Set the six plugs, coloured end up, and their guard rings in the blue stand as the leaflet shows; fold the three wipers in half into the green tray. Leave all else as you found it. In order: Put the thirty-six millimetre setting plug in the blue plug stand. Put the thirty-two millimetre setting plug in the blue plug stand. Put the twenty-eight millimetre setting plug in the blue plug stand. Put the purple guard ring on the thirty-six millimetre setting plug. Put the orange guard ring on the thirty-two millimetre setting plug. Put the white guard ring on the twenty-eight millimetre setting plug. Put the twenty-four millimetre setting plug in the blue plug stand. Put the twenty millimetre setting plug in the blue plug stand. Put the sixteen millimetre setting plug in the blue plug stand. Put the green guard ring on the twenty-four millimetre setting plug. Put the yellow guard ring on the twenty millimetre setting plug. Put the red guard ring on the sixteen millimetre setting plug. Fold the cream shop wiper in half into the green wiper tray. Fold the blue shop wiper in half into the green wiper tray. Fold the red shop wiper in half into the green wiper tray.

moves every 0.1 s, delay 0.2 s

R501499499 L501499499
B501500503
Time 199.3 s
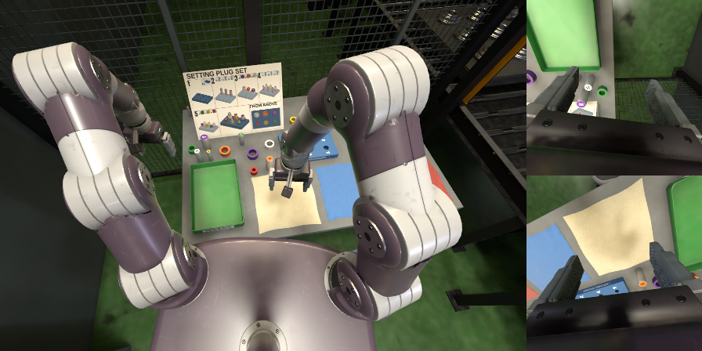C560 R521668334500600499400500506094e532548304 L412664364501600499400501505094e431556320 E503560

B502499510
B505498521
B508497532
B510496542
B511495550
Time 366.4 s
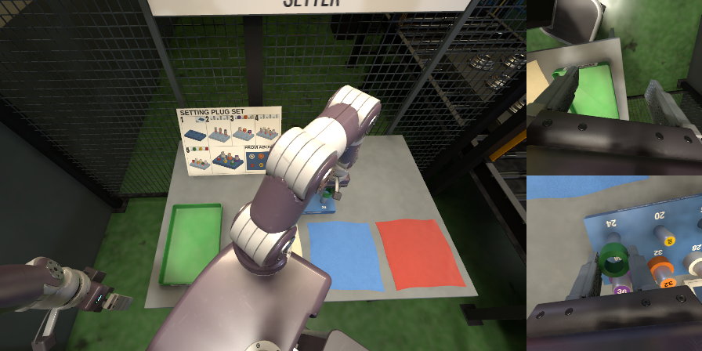C557 R562702358500600500400500497038e543580337 L405664265500600500405500530094e424544241 E443557

R500505499
R499505499
R499504499
R500504499
R500505499
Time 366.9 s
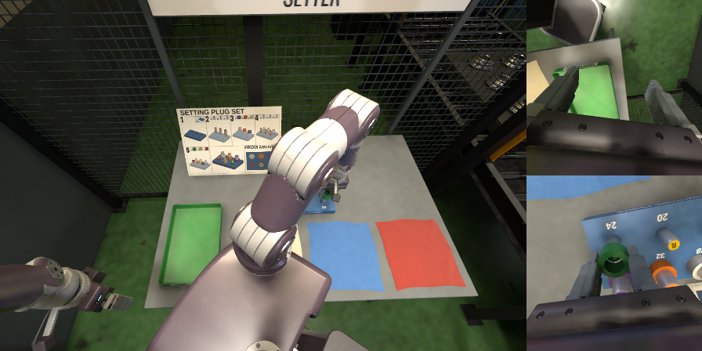C557 R562705358500600500400500497038e543583338 L405664265500600500405500530094e424544241 E443557

R499505499
R499505499
R500504499
R500504499
R500505500
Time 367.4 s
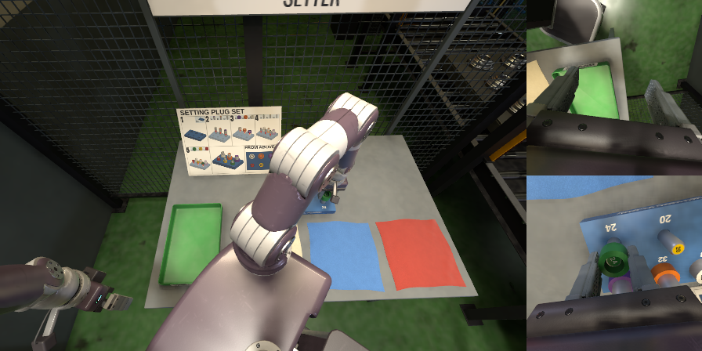C557 R562708358500600500400500497038e544586338 L405664265500600500405500530094e424544241 E443557

R499505500
R499505499
R499505499
R500504499
R500504499
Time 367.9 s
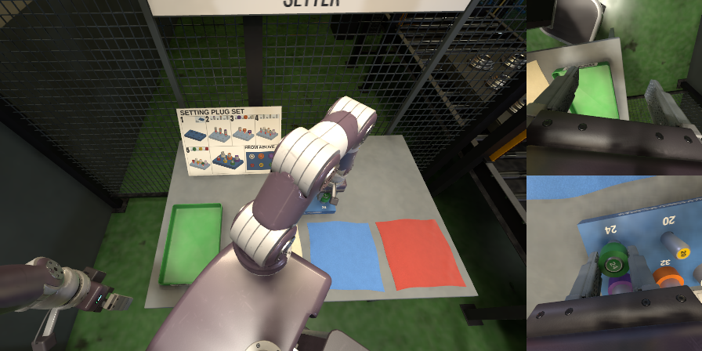C557 R562712358500600500400500497038e544589339 L405664265500600500405500530094e424544241 E443557

R500505499
R499505499
R499504499
R500504499
R500505499
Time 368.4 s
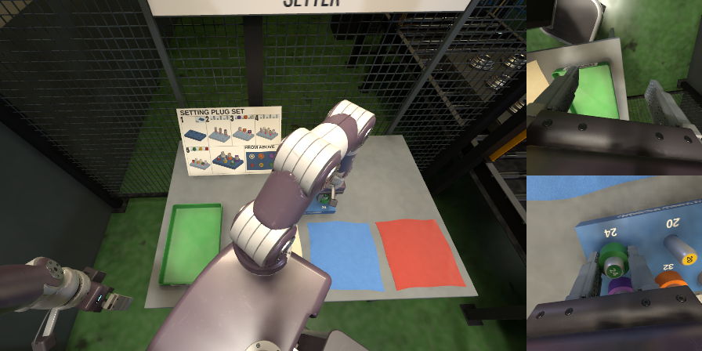C557 R562715358500600500400500497038e545591340 L405664265500600500405500530094e424544241 E443557

R500505500
R500505500
R499504499
R499504499
R500505499
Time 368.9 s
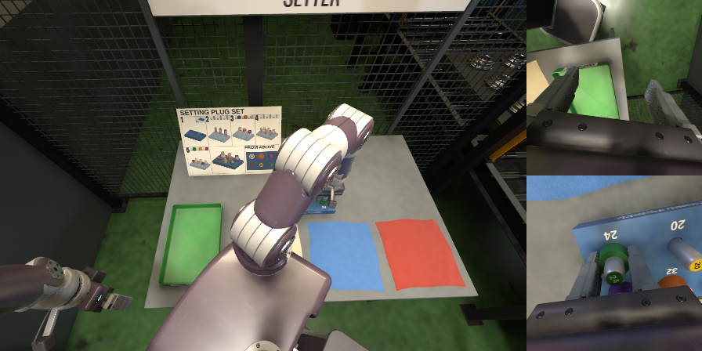C557 R562718358500600500400500497038e546594340 L405664265500600500405500530094e424544241 E443557

R500499499
hold
hold
hold
hold
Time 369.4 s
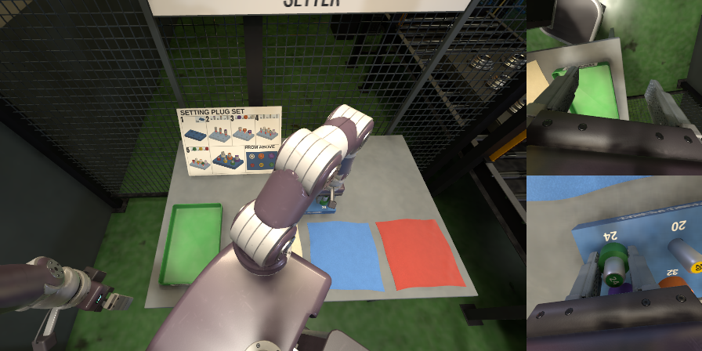C557 R562718358500600500400500497038e546594340 L405664266500600500405500530094e424544241 E443557

hold
R499499499500500500515
R499499499500500500511
hold
hold
